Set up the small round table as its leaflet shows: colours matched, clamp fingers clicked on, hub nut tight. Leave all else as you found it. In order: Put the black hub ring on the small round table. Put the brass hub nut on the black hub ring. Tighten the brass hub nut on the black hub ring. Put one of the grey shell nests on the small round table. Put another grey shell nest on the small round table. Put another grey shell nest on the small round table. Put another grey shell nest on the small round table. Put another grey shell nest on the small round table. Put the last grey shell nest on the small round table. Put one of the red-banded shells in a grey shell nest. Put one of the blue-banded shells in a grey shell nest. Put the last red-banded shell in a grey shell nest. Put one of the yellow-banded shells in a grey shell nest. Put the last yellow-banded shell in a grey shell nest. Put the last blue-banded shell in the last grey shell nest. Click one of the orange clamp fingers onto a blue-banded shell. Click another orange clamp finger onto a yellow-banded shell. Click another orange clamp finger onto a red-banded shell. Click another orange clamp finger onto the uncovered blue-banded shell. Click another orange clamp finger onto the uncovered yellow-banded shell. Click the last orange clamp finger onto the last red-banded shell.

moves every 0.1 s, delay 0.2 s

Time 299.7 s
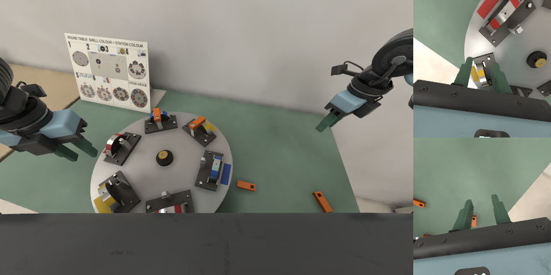C554 R593584320499600500590500543036e637540255 L422579291500600500596500527036e359536248 E500554

B473530456
B471532452
B472531452
B474529457
B479524464
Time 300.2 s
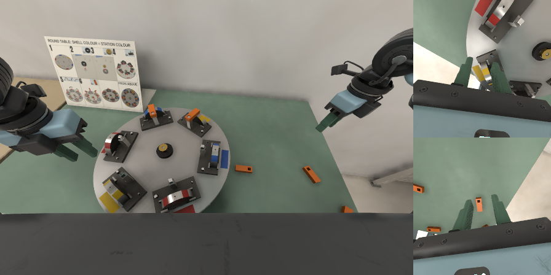C554 R593584320499600501590500543036e637540254 L422579291500600501596500527036e359536250 E500554

B485517474
B492508487
hold
hold
hold
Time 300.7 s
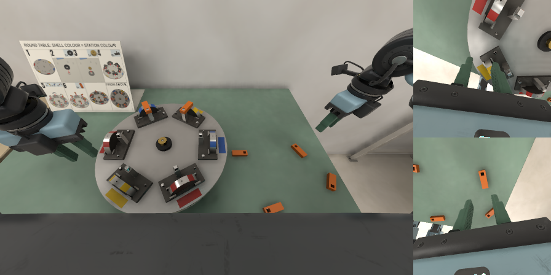C554 R593583320500600501590500543036e638540258 L422580291500600501596499527036e360536249 E500554

hold
hold
hold
hold
R501508500
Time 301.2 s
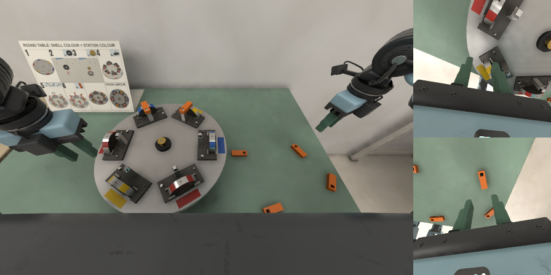C554 R593584320499600501590500543036e638540258 L422580291500600501596500527036e360536248 E500554

R501517500
R501530500
R502540500
R503545499
R503543499
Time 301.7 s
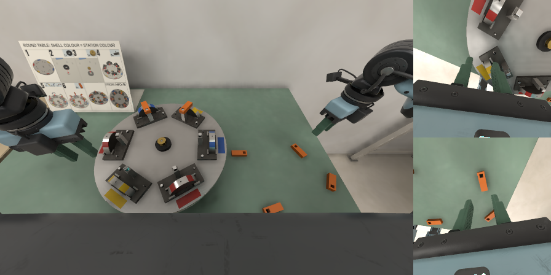C554 R593593320499600500590500543036e638544257 L422579291500600501596500527036e359536248 E500554

R502533500
R501521500500500499500
R500510500
R500503500500500500500
hold
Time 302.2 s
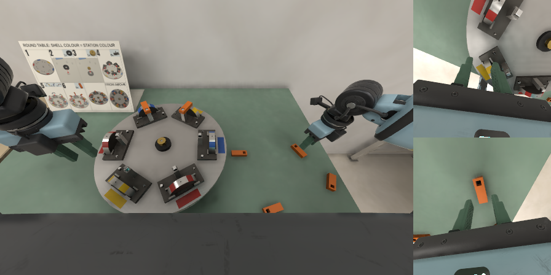C554 R594611320500600500590500543036e638549257 L422579291500600501596500527036e359536248 E500554

hold
R499503501
R499507501
R499512501
R498516502
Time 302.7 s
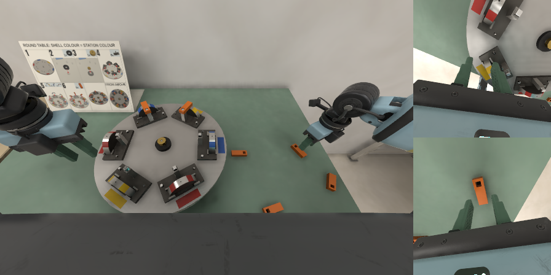C554 R594612320500600500590500543036e638549257 L422579291500600501596500527036e359536248 E500554

R498518502
R499517501e498502503
R499513500
R500508501
R500505500
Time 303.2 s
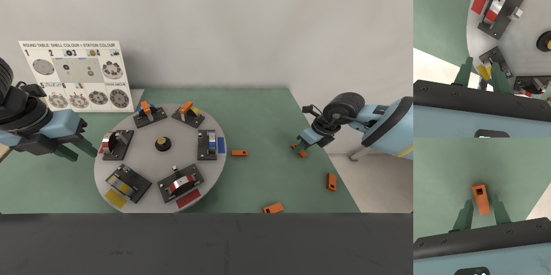C554 R593621321500600500590500543036e637552259 L422580291500600501596500527036e359536248 E500554

hold
hold
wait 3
R501500500
hold
hold
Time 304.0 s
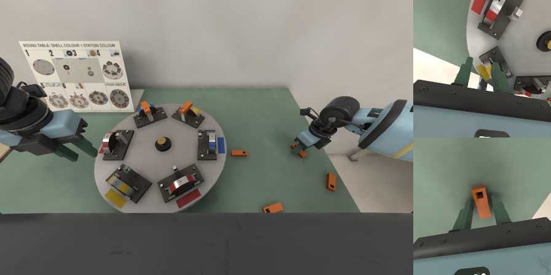C554 R594623321500600500590500543036e636552259 L422580291500600501596500527036e359536248 E500554

hold
R500500500500500500464
hold
hold
hold
R499497500
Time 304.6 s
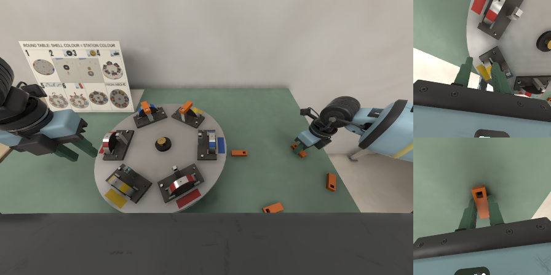C554 R594623321500600500590500543021e636552259 L422580291500600501596500527036e359536248 E500554

R498492500
R493486498
R484482495
R472479491
R461479488
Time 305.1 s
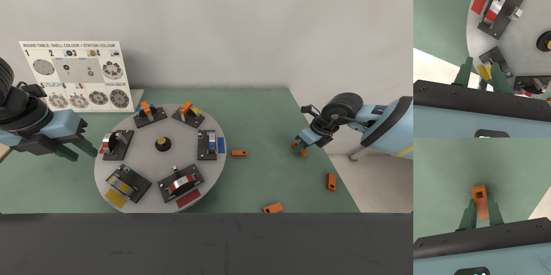C554 R590617320500600500590500543021e636551259 L422580291500600501596500527036e359536248 E500554

R455480485500499500500
R453482484
R452481485499499501500e483496525
R452481485499499501500e480494527
R451482484500499500500e477495529
